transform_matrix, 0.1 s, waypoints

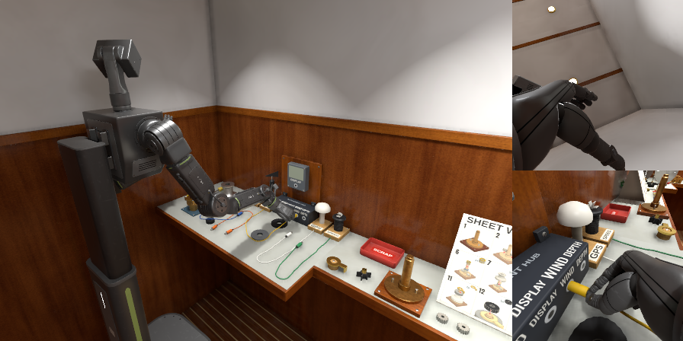R 588 -382 47, 59 3 -81, -5 -100 -8, 0, tips 13 31 104, 14 46 106, 5 38 54, -8 36 48, -18 35 43. L 353 200 488, 52 50 70, 6 79 -61, 81, tips 13 10 103, 18 -89 104, 3 -90 105, -11 -90 102, -24 -88 86. Base. Camera -415 -1002 731, 72 60 -35, 63 -78 -3
right matrix: 0.807 -0.051 0.589 0.588 -0.086 -0.996 0.032 -0.382 0.585 -0.076 -0.808 0.047; gripper: 0.000; thumb: 0.013 0.031 0.104; index: 0.014 0.046 0.106; middle: 0.005 0.038 0.054; ring: -0.008 0.036 0.048; little: -0.018 0.035 0.043
left matrix: 0.853 0.064 0.518 0.353 -0.362 0.788 0.498 0.200 -0.377 -0.612 0.695 0.488; gripper: 0.081; thumb: 0.013 0.010 0.103; index: 0.018 -0.089 0.104; middle: 0.003 -0.090 0.105; ring: -0.011 -0.090 0.102; little: -0.024 -0.088 0.086
base: 0.000 0.000 0.000

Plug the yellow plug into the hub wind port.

right matrix: 0.815 -0.048 0.578 0.585 -0.082 -0.996 0.033 -0.382 0.574 -0.075 -0.815 0.049; thumb: 0.013 0.030 0.103; index: 0.014 0.046 0.104; middle: 0.005 0.037 0.057; ring: -0.008 0.036 0.050; little: -0.018 0.034 0.046
left matrix: 0.853 0.064 0.518 0.354 -0.362 0.788 0.499 0.201 -0.376 -0.613 0.695 0.487
base: 0.000 0.000 0.001
